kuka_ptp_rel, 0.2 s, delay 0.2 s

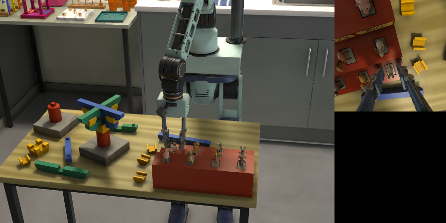R joints -10 43 -18 99 18 41 -16, 543 -26 55, 0 0 -100, -2 -100 0, 36. Torso joints 344. Base. Camera 1847 224 927, -85 -18 -49, -19 98 -3

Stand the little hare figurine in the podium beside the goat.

PTP_REL {A1 -0.77, A2 -2.95, A3 -0.94, A4 -0.11, A5 -1.20, A6 3.01, A7 0.95}
